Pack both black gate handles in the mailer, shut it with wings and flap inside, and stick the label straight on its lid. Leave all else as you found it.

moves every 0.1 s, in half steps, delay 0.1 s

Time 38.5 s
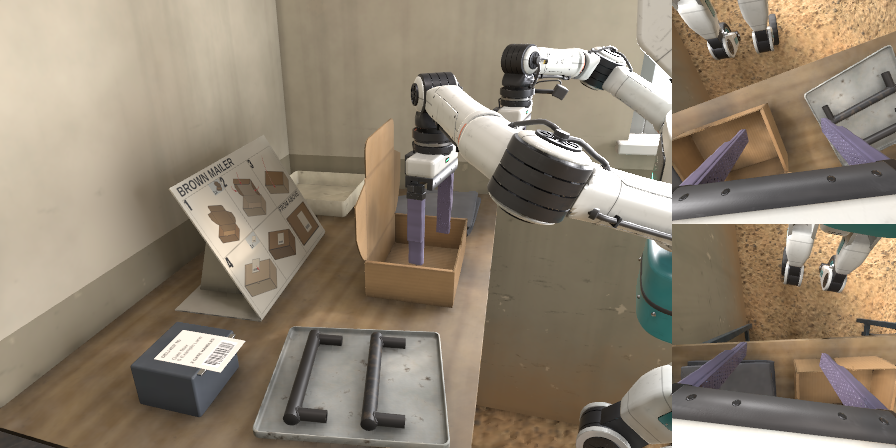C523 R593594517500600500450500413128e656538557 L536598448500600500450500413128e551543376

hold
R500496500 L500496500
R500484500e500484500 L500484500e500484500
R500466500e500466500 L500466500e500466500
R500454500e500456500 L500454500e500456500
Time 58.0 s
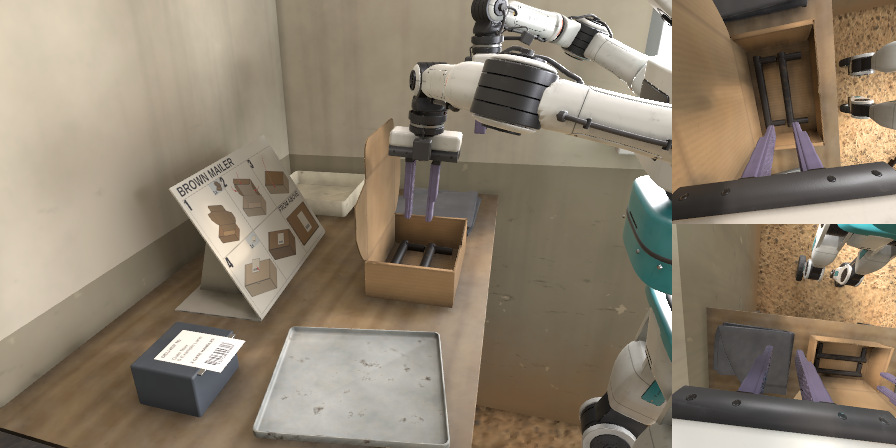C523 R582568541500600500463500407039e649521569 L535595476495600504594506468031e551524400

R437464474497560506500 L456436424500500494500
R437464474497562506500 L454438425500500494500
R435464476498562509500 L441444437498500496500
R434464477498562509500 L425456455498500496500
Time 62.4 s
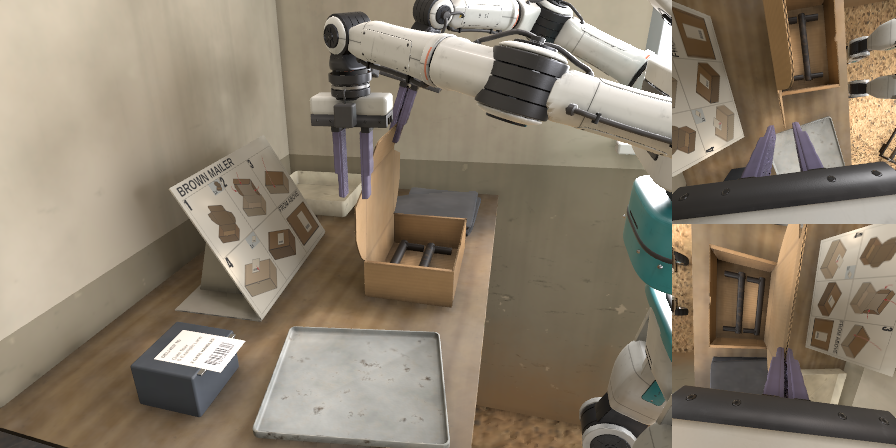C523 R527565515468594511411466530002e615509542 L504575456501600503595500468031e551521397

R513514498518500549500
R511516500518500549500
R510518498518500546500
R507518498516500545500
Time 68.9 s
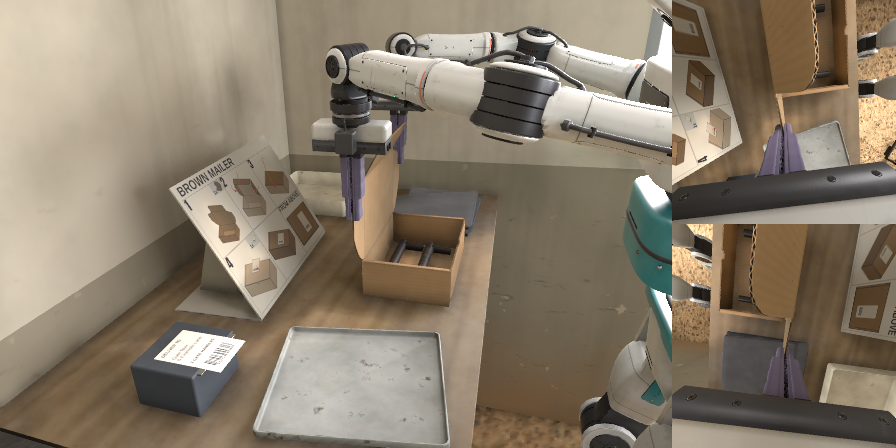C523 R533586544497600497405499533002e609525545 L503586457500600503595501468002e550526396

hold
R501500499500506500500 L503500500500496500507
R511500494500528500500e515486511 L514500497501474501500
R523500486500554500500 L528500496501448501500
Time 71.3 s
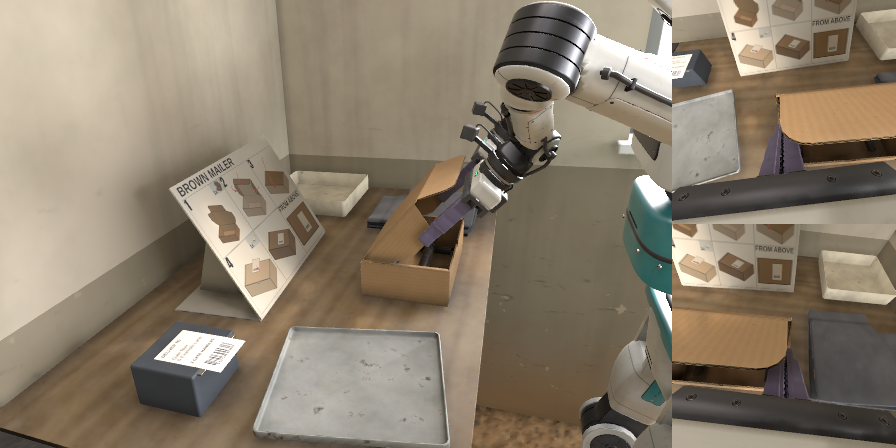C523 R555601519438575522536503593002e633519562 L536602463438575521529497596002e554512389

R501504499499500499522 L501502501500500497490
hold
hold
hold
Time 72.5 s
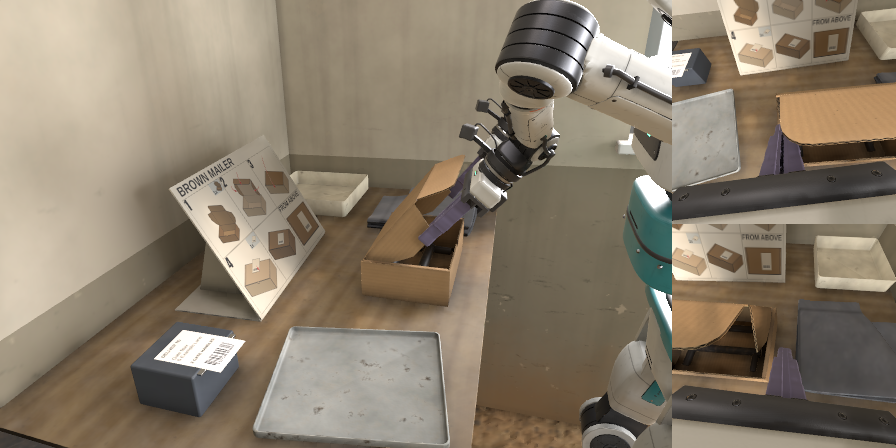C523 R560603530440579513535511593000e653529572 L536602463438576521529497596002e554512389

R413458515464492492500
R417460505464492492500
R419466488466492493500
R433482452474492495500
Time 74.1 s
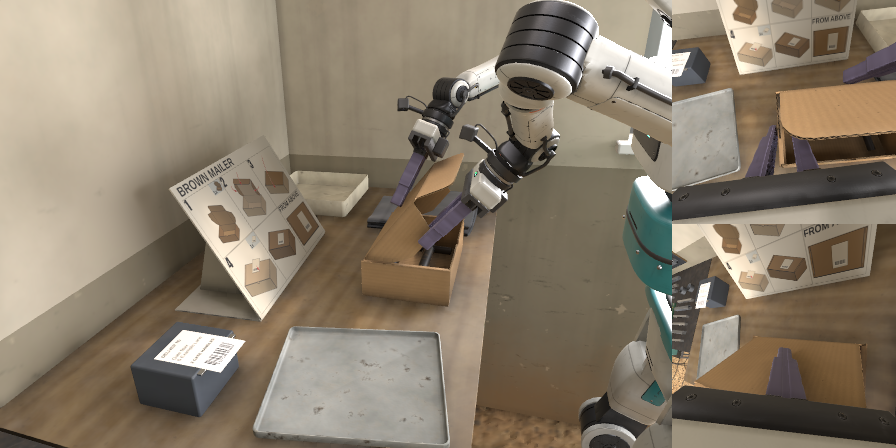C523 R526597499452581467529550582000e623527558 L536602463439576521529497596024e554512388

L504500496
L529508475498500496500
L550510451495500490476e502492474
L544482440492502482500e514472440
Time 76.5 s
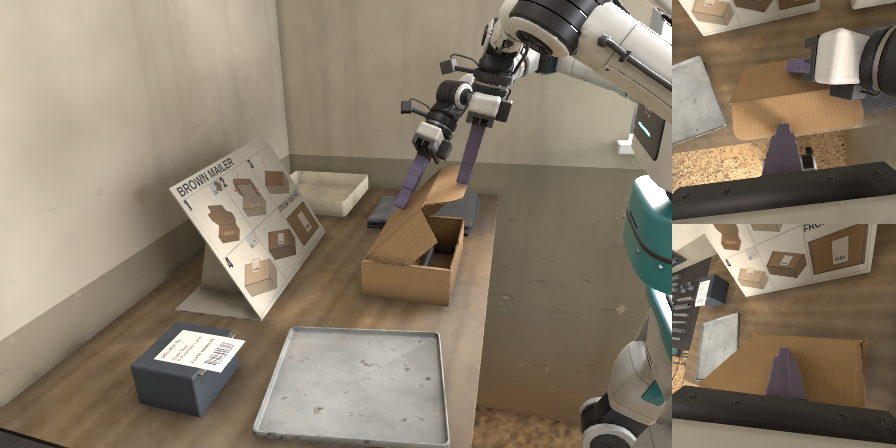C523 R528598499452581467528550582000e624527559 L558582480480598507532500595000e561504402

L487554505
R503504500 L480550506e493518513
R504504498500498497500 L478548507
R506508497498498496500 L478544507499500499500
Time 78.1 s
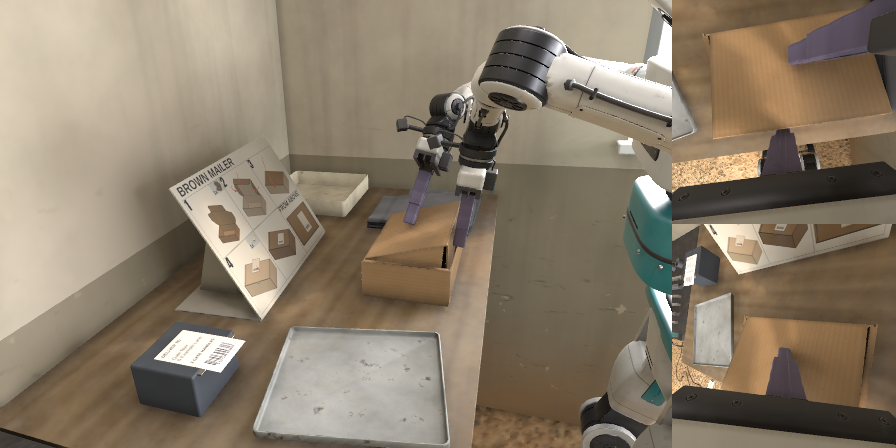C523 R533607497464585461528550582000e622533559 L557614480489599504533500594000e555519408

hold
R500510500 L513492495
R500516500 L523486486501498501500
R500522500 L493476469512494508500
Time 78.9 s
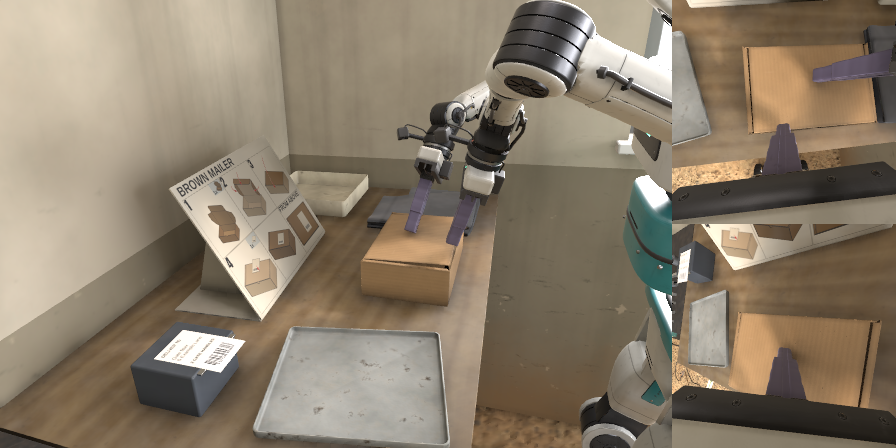C523 R534613497464585461529550582000e621536559 L548606468474593524526483595000e554511385

R496512502 L429488451533488517500e504512387
R496510502 L428494448533486514500e508528388
L430496449533484511500e509558381
L428500448533484509500e516580379
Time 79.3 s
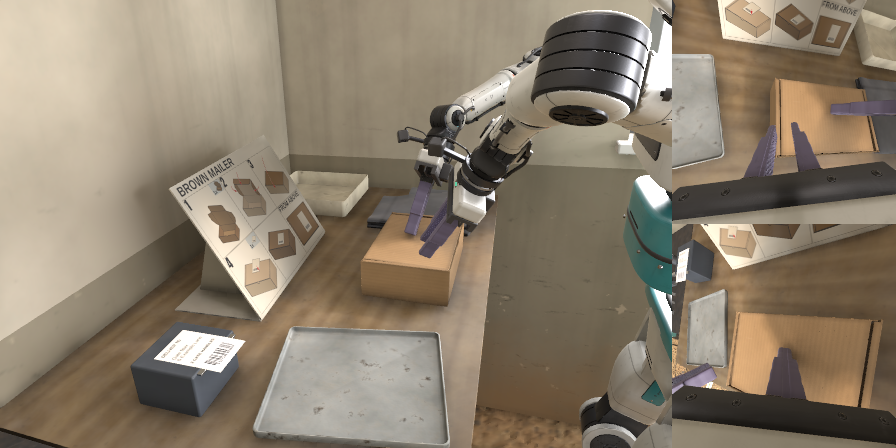C523 R534613497464585460528550582000e621536559 L534604458462583542520463591026e555515366

L426502445533484506500e528580390
L428504445533484503500e539578395
L428504442531486502500
L427506441530486500500
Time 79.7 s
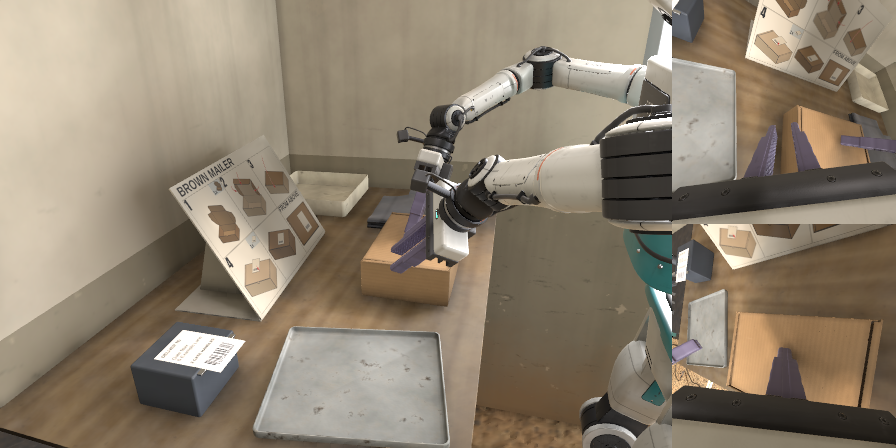C523 R534614497464585460528550582000e621536559 L519605447454569556511442581026e561532341

L428506442530488500500
L431508442530488500500
L430508441527488500500
L429508438527490500500
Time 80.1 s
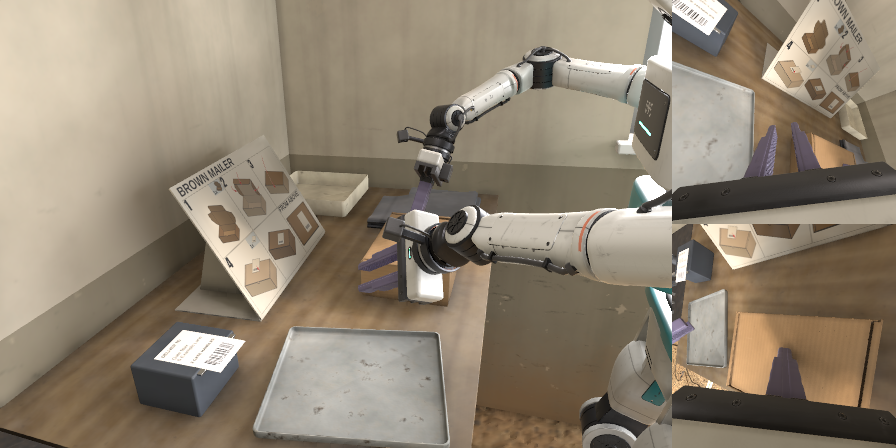C523 R534614497464585460529550582000e621536559 L504606434448556565504426567026e570541328

L429508438528490499500
L431510436531486499500
L431510439531484499500
L434510439531482499500
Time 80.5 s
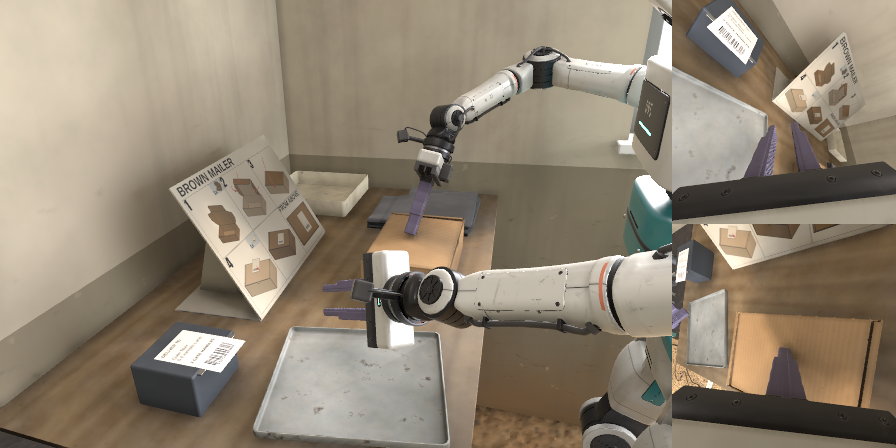C523 R534614497464585460529550582000e621536559 L489608420443541571498413549026e575546324

L435508443530480500500
L432512441530472500500
L427514438534464501500
L424518432536456503500e501566514
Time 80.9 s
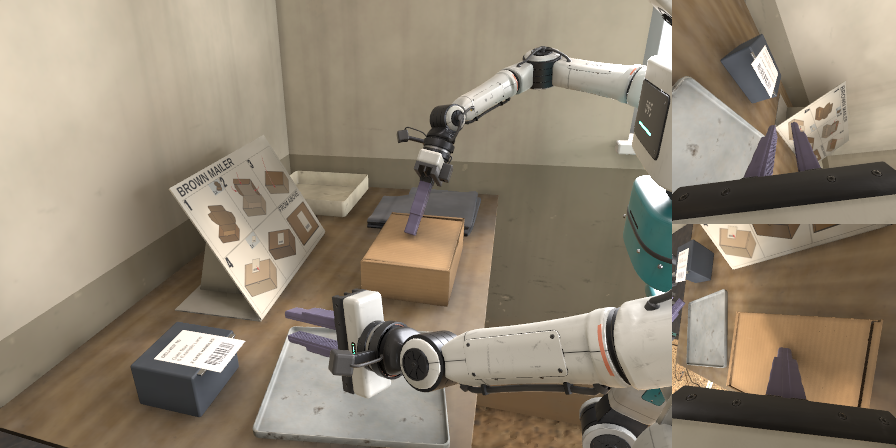C523 R534613497464585460529550582000e621536559 L475610407430525567491404526026e575554325

L423522430533450506500e501572520
L445522444521460503500
L475512474509480502500
hold
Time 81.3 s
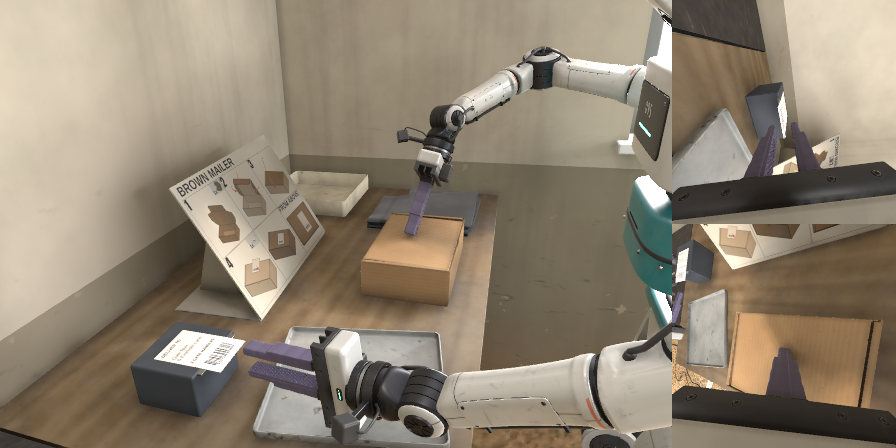C523 R534614497464585460529550582000e621536559 L462614394413510548490401503026e575567328

L499500501500498500500
hold
hold
hold
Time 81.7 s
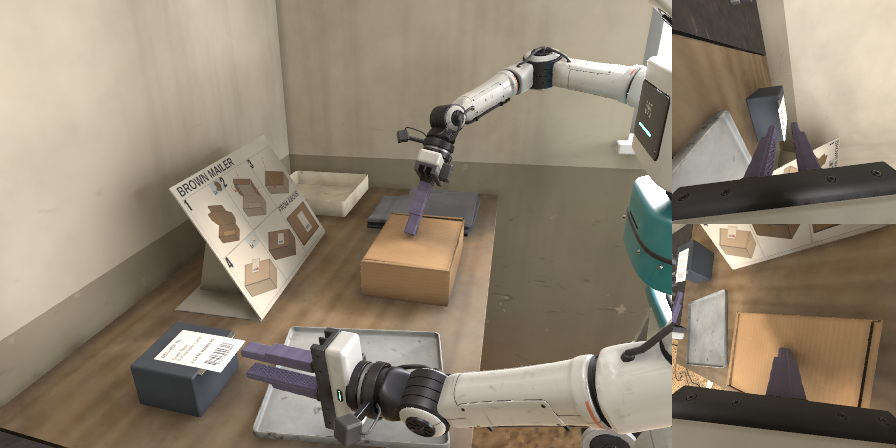C523 R534614497464585460529550582000e621536559 L462614394412510546490401503026e575568329

hold
hold
L499502504
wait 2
L496502502
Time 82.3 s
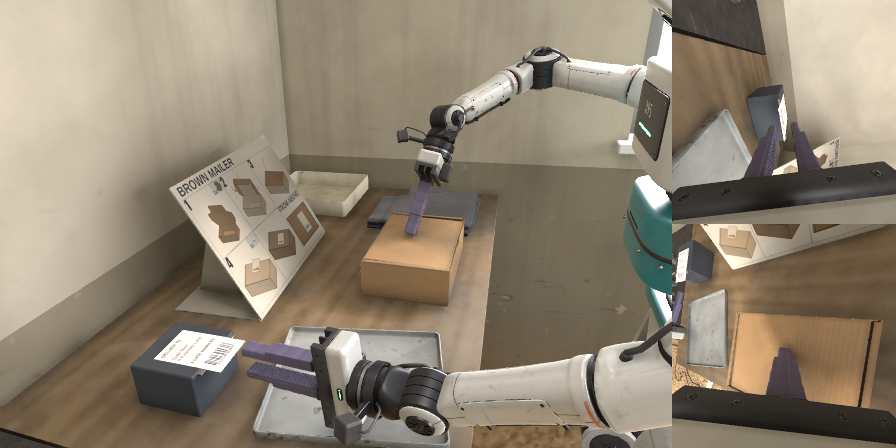C523 R534614497464585460529550582000e621536559 L462614395412510546490401503026e575568329

L485504508
L471504517
L465504520
L467506518
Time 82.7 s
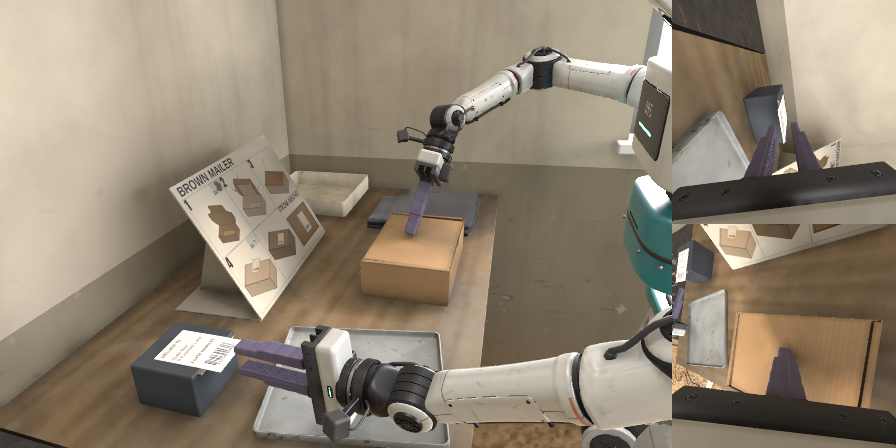C523 R534614497464585460529550582000e621536559 L457614397412510547491400503026e573569331

L467506518
L468506517
L479506511
hold
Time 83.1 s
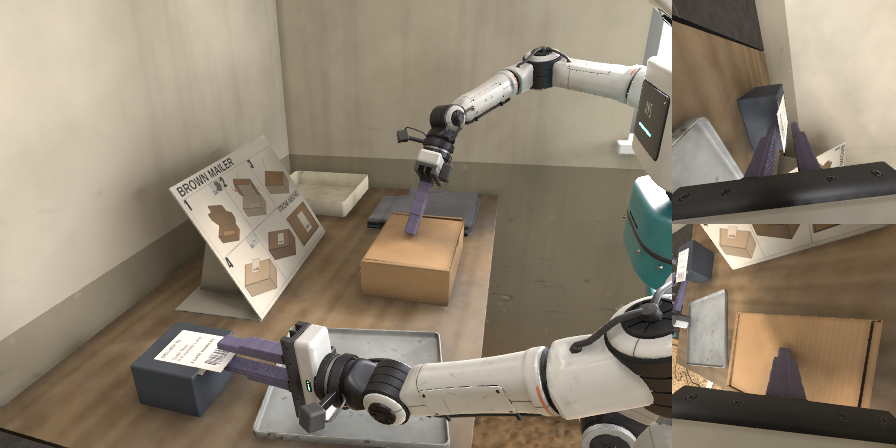C523 R534614497464585460529550582000e621536559 L451615401412510547490401503026e568572338

hold
L500500500500500500474
hold
hold
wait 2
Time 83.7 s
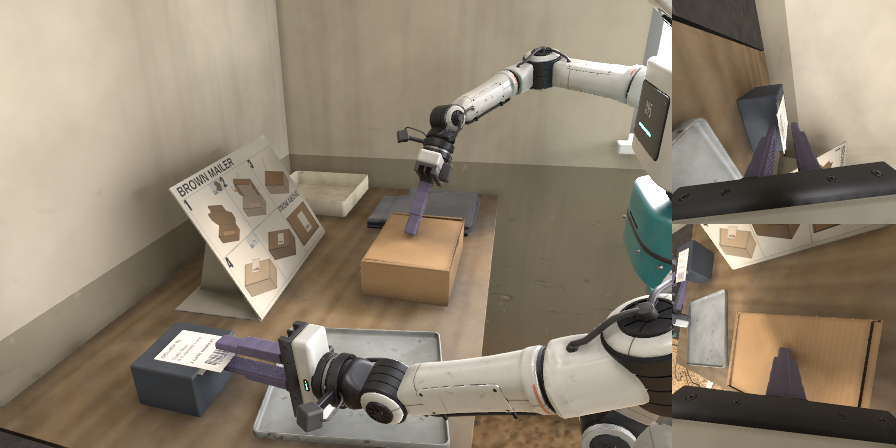C523 R534614497464585460528550582000e621536559 L451615401412510547490401503020e568572338

hold
R497504500 L499500501
R497484503503502500500e498480496 L499488501
R498462509506500497538 L497472503
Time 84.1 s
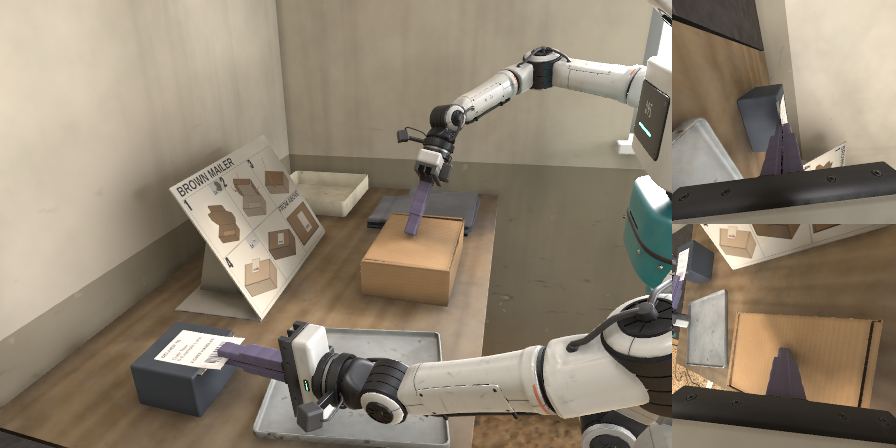C523 R534613497464585461529550582000e621535559 L451615401412510547490401503000e568572338

R497458524515500495500 L493458507
R497472541525500490500 L495452517
R498486547529500486500 L509448538
R498492544529500486500 L528448558
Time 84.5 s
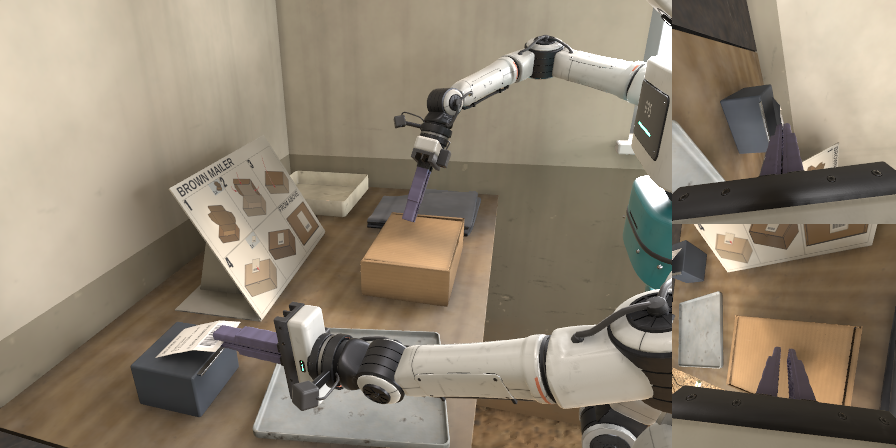C523 R533607502468590470531540586023e620529556 L450607403412510547490401503000e568570336

R498492547529500489500 L545460572e493472496
R498490550531498487500 L557478577e490476502
R499490551532498486500 L561494578499500499500e488490510
R499492548531500487500 L564504578e486498515
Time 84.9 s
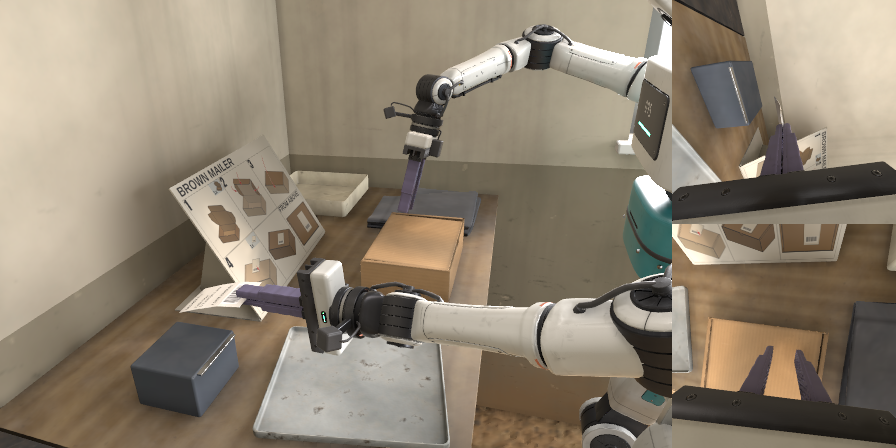C523 R533605512478597491533517593038e615523550 L459598418412510547490401503000e567565336

R500494533521500492500 L566506579500500497500
R499496513 L564506578
L566506579
L567506578499502499500
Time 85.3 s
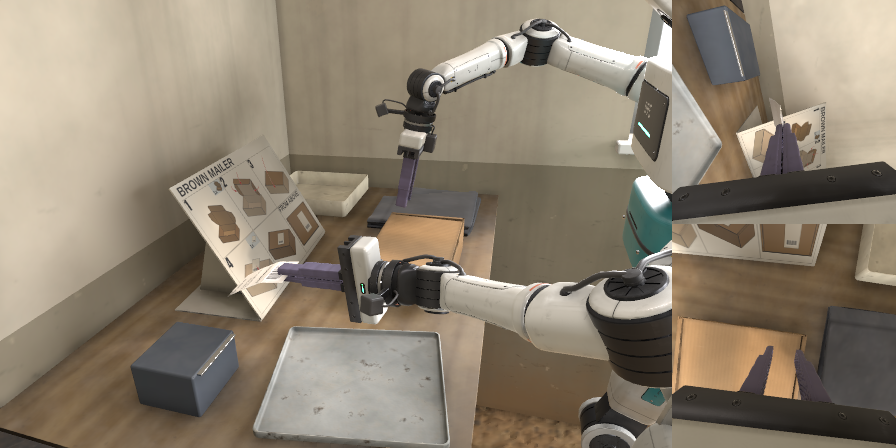C523 R533603519484599505533500594038e611520545 L475599437412512546489401504000e563567342

L568504574e482514538
L571502571500502497500e482514540
L574500571e482520546
L577504570e484526553
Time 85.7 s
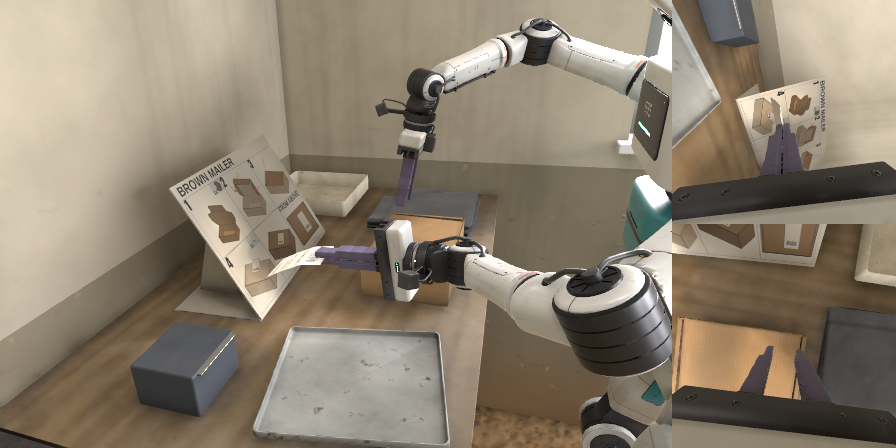C523 R533603519484598506533500594038e611520545 L490600453413513547487401504000e559571351

L578502566500500497500
L579500565
L582498562500502497500
L583498557498502496500
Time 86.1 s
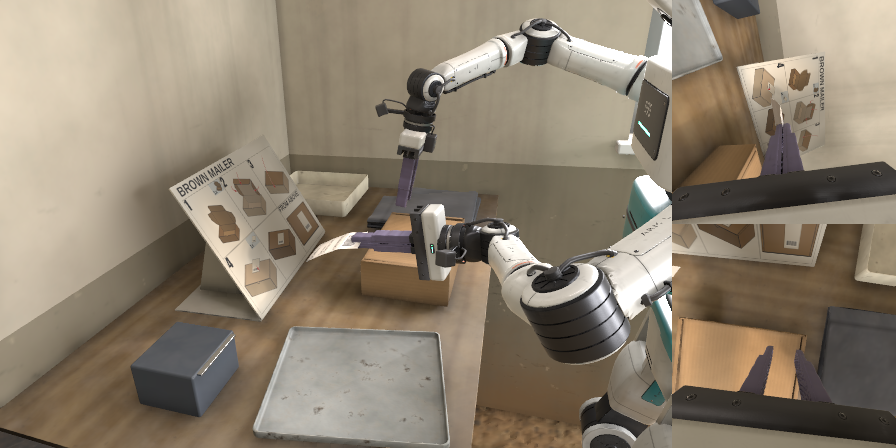C523 R533603519484598506533500594038e611520545 L507601467413515547485401505000e557578364

L586498554e496526570
L586498554499500499500
L586496554500500497500
L587498553498502496500
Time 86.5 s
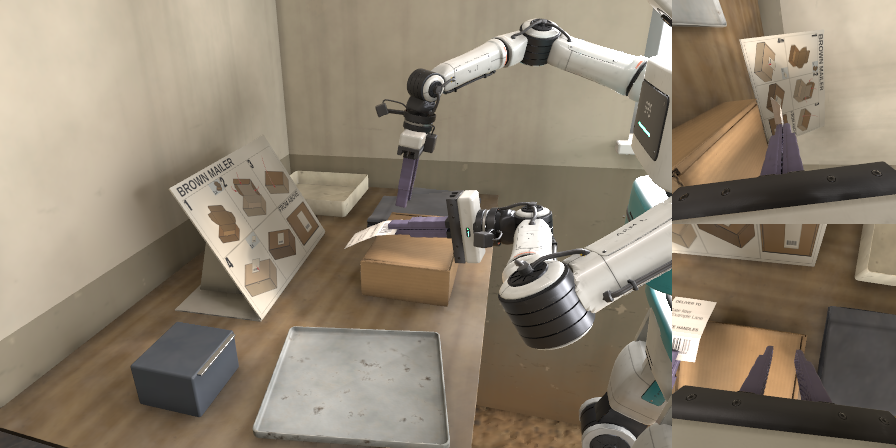C523 R533603519484599506533500594038e611520545 L524600478414517548484402506000e556582375

L589496551498502496500e516526583
L586496552e521522584
L557498536500500497500
L520500513
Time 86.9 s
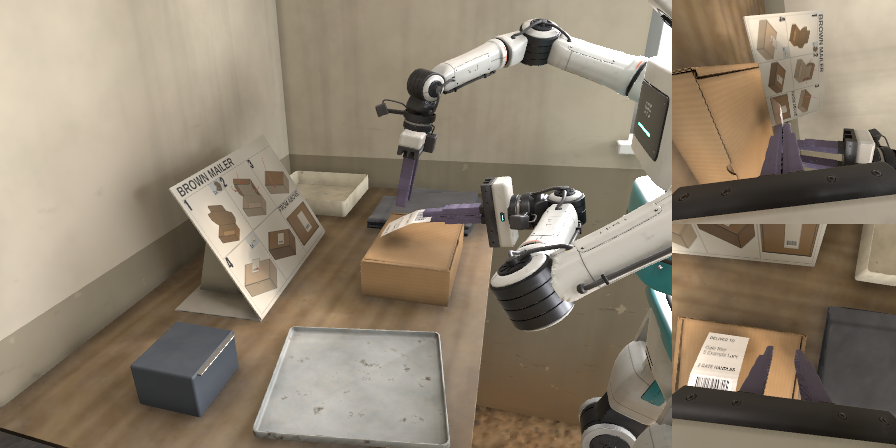C523 R533603519484599506533500594038e611520545 L543599489415520548481402507000e560588393

hold
L499502499
hold
L500500500
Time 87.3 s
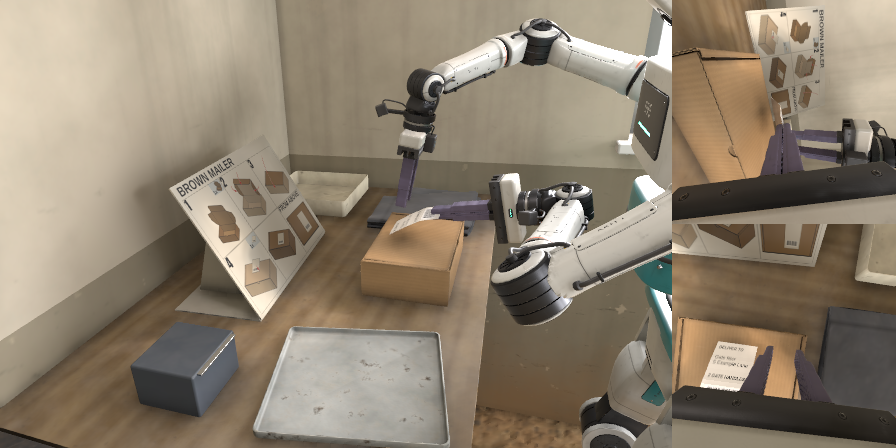C523 R533603519484598505533500594038e611520545 L546599491415521548480402507000e561589396

hold
R501500499 L500500497
hold
L500500500
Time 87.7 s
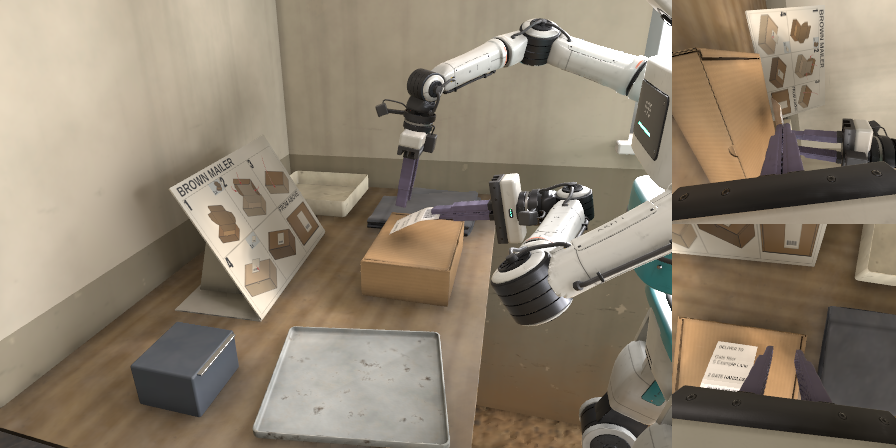C523 R533603519484599505533500594038e611520545 L546599491415521548480402507000e561589396

hold
hold
L500514500497500497500
R498502496 L503528500497500494500
R489508468 L503534500497500492500
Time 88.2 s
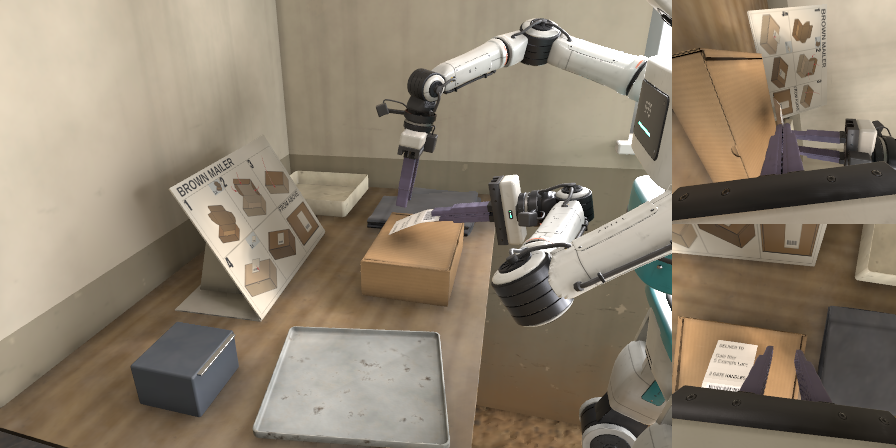C523 R533603519484598505533500594038e611520545 L546601491415522548479403508000e561590396

R476514437 L503534500498500490500
R470518421 L500534500498500490500
R471520422 L500532500497500492500
R479526440 L500520500
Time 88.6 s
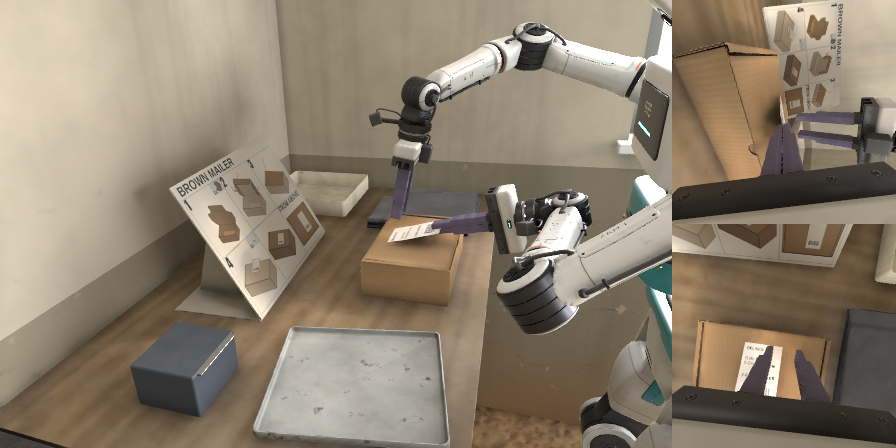C523 R528606505484599505533500594038e605522537 L546609491417529547472404510000e563592395

R484532458
R492538479
R497536494 L501498501500500500513
R499522501
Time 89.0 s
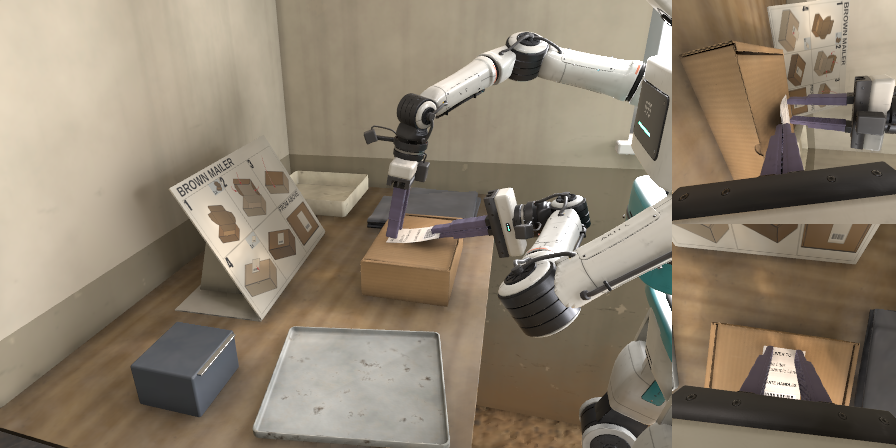C523 R525614498484599506533500594038e599526530 L546610491417530547471405510000e564593394

hold
hold
hold
hold
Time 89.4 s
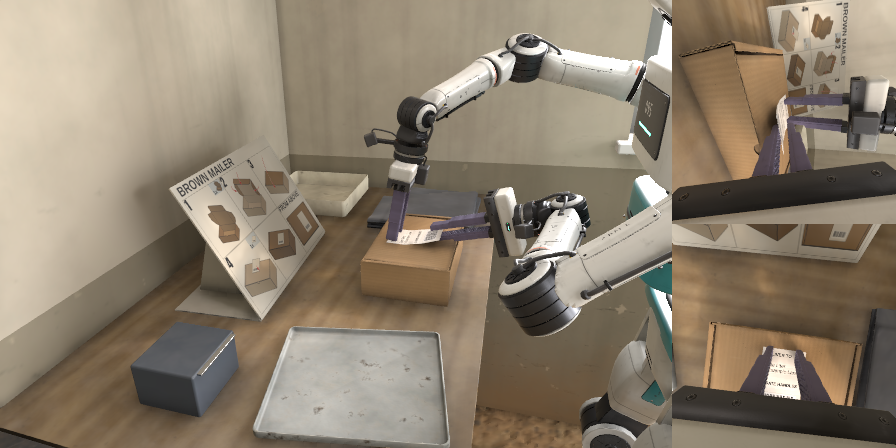C523 R525614498484599506533500594038e599527530 L546610491417530547471405510013e564593395

L501500499
L510496493
L522492485
L529490483e500500503
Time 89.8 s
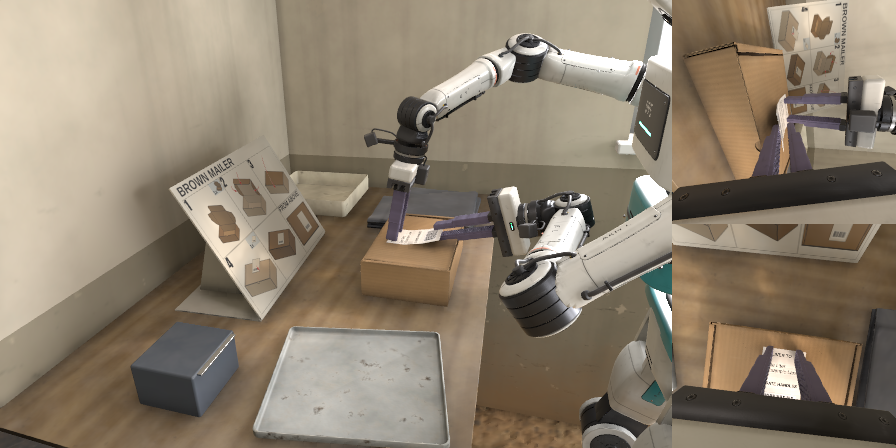C523 R525614498484599506533500594038e599527530 L548609490417530547471405510013e564593394

L523490481500500500513
L491488462501502501500
L458488442502504504500
L442486433502506507500
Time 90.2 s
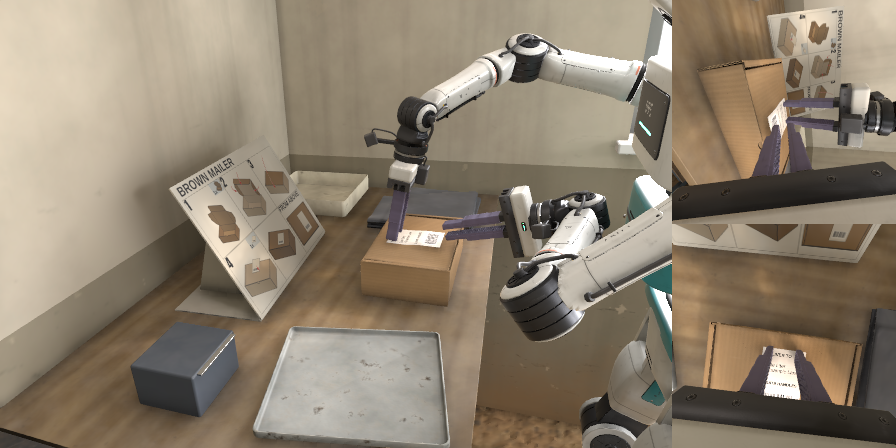C523 R525614498484598506533500594038e599527530 L550607483417529548472404510013e563592391

R499508501 L442484433503506508500e479456393
R501498501 L443484434505506507500e487452393
R510488498 L443486434503506506500e498450392
R535486489 L442484433502506507500e508448393
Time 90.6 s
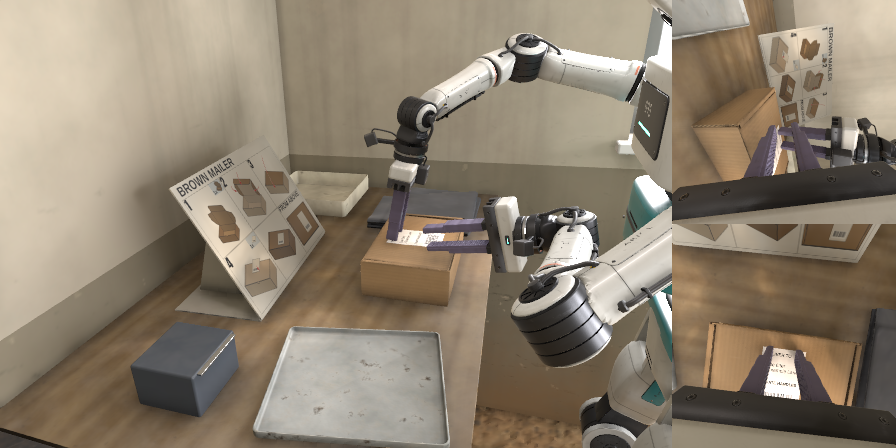C523 R526613498484599505533500594038e599526531 L535603466419523553478403509026e559581362

R556494481e519466518 L445482433503506508534e518446397
R545512484 L445484433503506508500e527448403
R518522492 L445486433503506508500e534448409
R504518498 L443486432503506506500
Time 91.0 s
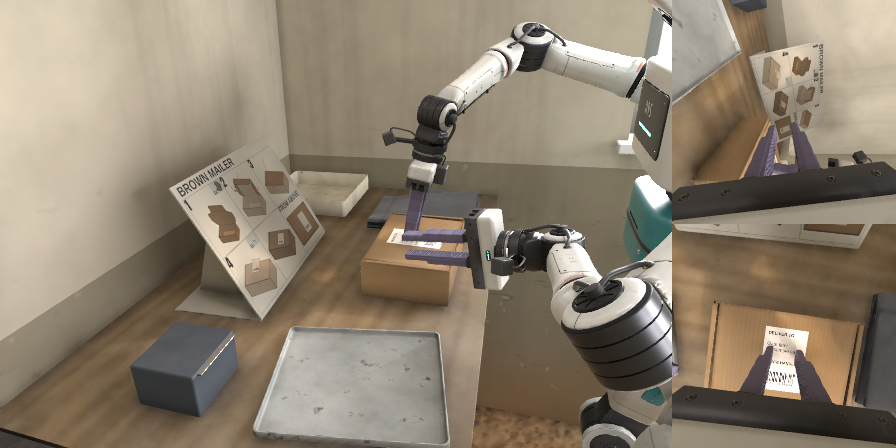C523 R534614495483598506533500594038e602522533 L523599451420517558485401507026e564569341

L449486437503506506500
L467492462
hold
L497500500
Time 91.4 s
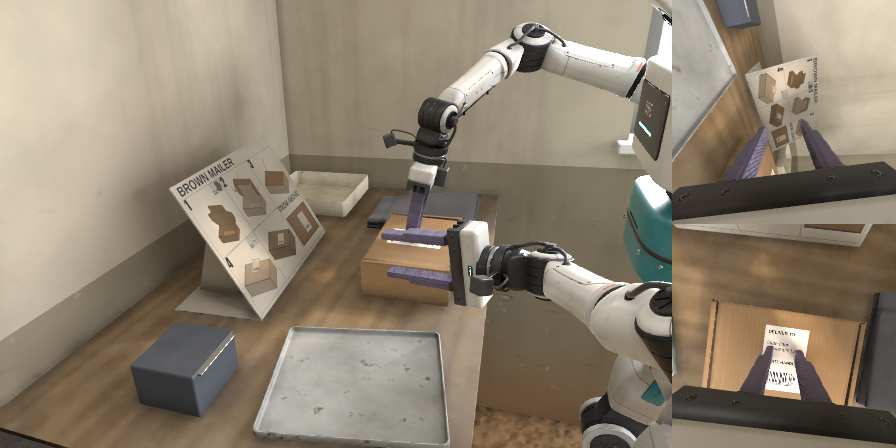C523 R534614495483598506533500594038e602522533 L517597443421514560487401506060e570563331

hold
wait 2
R504498498
R511488497
R535486489
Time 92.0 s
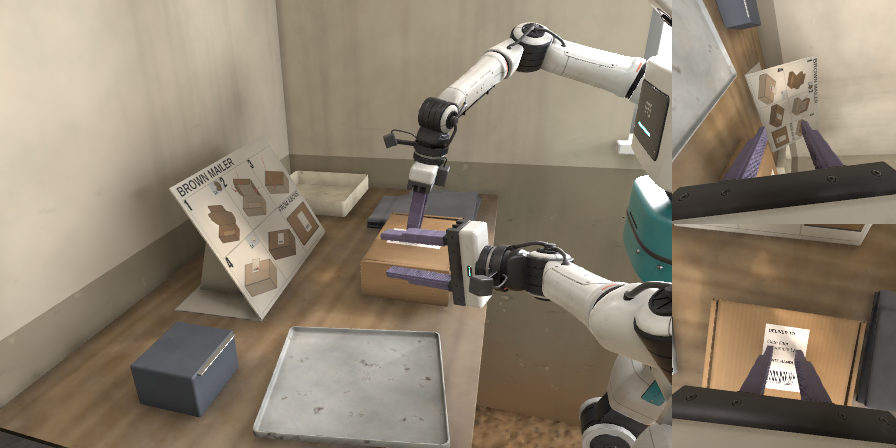C523 R536613494484598506533500594038e603521534 L516598443421514560487401507060e570563331

R556496481
R543512485
R520522494
R504518498
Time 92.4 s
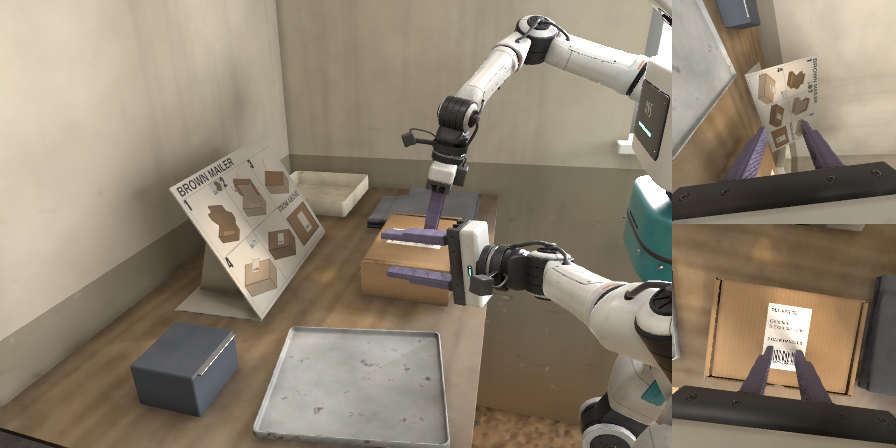C523 R544615491483598506533500594038e605519536 L516597443421514560487401506060e570563331

hold
hold
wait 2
R504468504500500500522
R512428514
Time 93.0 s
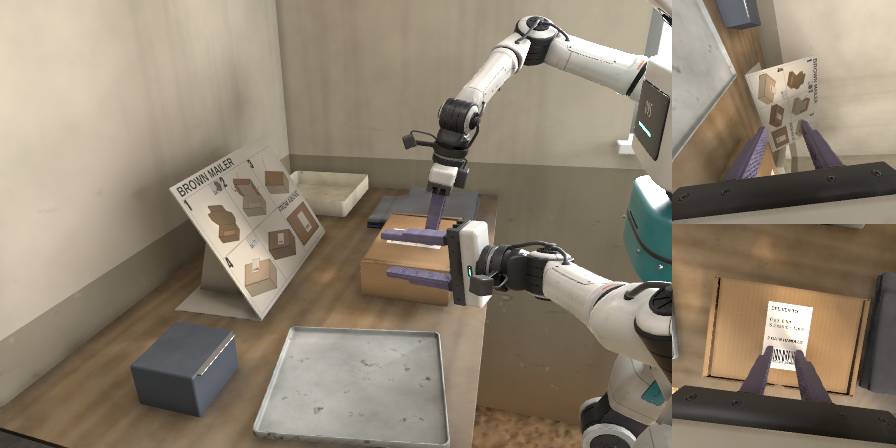C523 R544614491484598506533500594038e606518536 L516597443421514560487401506060e570563331

R521416539
R535434562
R543446575
R544450579e570478554
